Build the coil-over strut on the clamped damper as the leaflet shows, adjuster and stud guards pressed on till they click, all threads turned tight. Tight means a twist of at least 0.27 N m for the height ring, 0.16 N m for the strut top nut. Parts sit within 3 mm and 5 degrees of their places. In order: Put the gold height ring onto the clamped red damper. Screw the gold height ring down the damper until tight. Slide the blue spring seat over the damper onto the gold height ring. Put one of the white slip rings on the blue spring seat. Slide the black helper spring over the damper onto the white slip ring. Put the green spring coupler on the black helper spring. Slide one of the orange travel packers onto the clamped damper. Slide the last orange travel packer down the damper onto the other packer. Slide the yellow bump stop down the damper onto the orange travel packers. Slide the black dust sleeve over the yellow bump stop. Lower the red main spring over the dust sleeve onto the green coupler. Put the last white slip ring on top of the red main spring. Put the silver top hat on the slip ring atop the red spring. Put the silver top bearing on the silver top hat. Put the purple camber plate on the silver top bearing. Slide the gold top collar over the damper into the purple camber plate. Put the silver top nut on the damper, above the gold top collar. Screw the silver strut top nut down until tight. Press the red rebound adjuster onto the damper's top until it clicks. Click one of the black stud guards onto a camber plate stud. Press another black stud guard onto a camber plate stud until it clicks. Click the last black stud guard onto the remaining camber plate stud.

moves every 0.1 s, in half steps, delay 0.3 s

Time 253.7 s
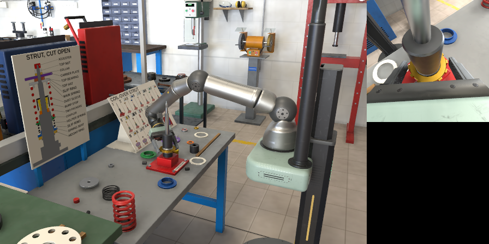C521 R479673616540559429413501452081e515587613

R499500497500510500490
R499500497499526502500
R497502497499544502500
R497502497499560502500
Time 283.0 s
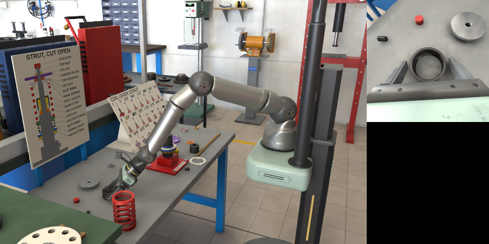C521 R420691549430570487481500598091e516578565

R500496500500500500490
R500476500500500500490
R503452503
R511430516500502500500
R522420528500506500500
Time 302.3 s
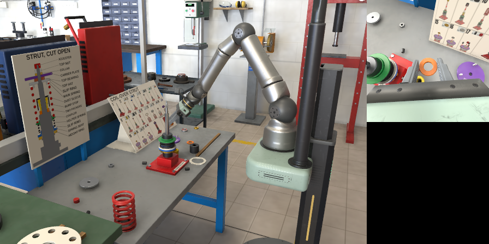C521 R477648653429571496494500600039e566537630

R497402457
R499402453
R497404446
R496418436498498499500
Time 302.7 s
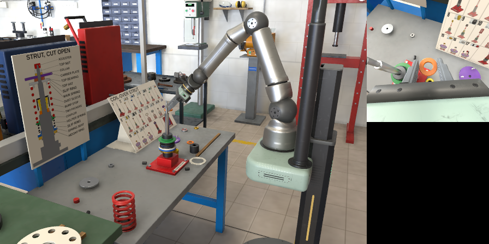C521 R477623642429571497495499600039e578523609

R496440423498494499500
R496466423500494500500
R497492434
R498504455
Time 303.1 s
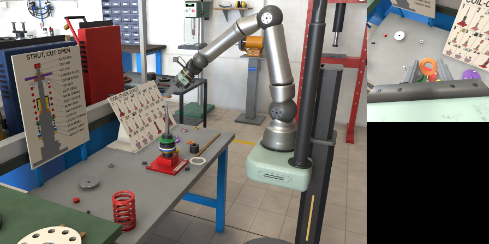C521 R477605628429571495493500600039e587518594

hold
R501500498
hold
hold
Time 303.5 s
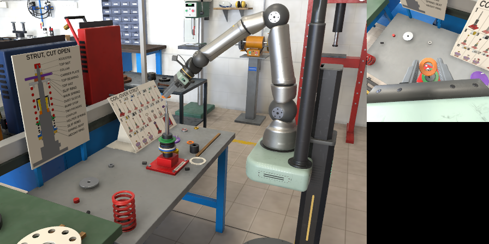C521 R476604618429571495492500600039e590517591

R500524500
R498548499
R497562501
R500566500
R500556500
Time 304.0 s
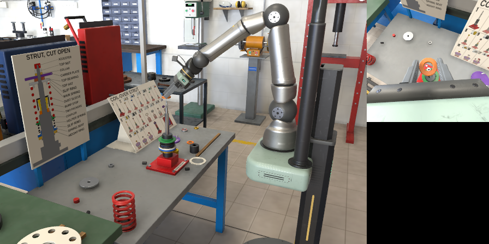C521 R476606618430571494492500600039e589517592

R500542500
R502530501
R502526501
R501536498
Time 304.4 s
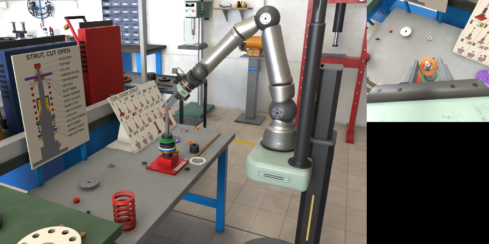C521 R476620618429571494492500600039e582519597

R500552500
R498564499
R500574500
R500576500
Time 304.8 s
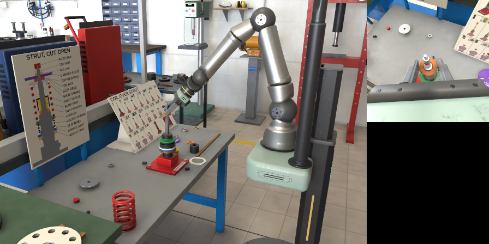C521 R476629618430571495492500600039e576522602

R500564500
R500546500
R500530500
R500516500
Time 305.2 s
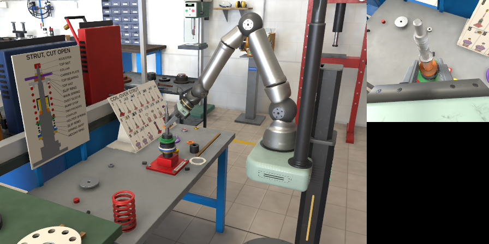C521 R476643618429571494492500600039e566526606

hold
hold
R500502500501500498513
hold
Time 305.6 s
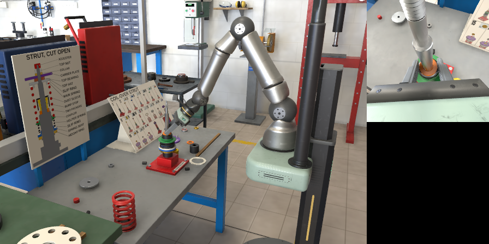C521 R476650618429570495492500600039e560530607

R500502500
hold
R516496501498500499500
R545488504
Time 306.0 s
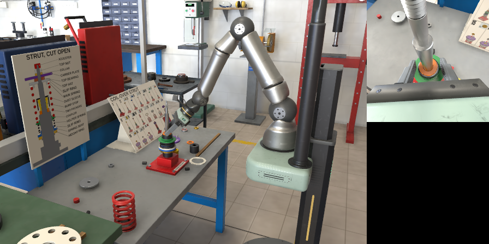C521 R476650618429571495492499600052e560530607

R564492523500508500500
R569508552500522500500
R559526578500532500500
R543538594500538500500
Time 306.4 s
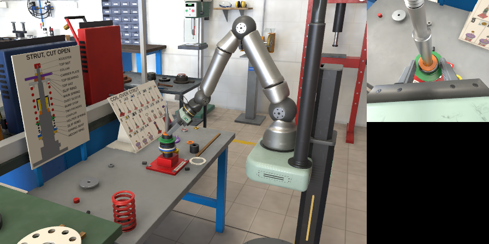C521 R483649619429571495493500600052e565527607

R528548600500540500500
R523550602500538500500
R524550600500538500505
R522548600500538500500
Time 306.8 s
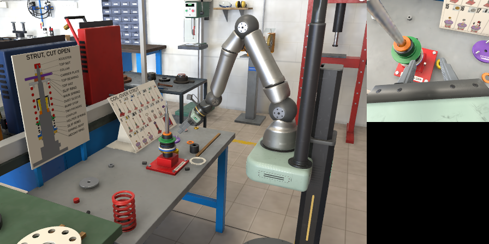C521 R493654634430571510514500599052e563529609

R522548600500536500500
R524550600500536500500
R523550598500534500500
R523548596500534500500
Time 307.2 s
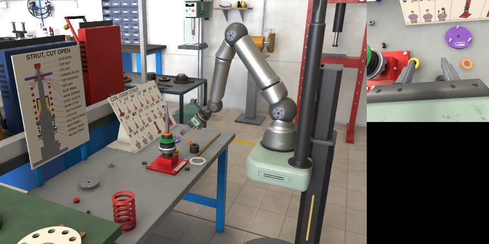C521 R498665657436571529542501591057e554537618

R522542587500530500500
R517534569500524500500
R510524545502516501500
R505510518
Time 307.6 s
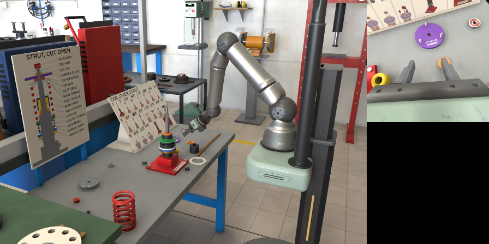C521 R504676679446571545565501576057e547548628

R501500503500502500500
hold
hold
R500528500
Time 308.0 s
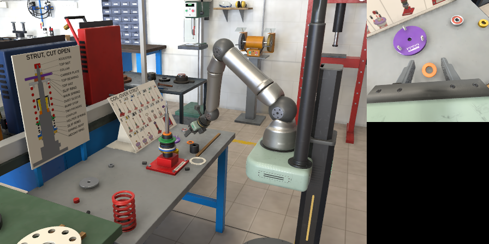C521 R506681689451570552574501568057e544554632

R497552501501500498500
R497550501
R500536500
R500522500
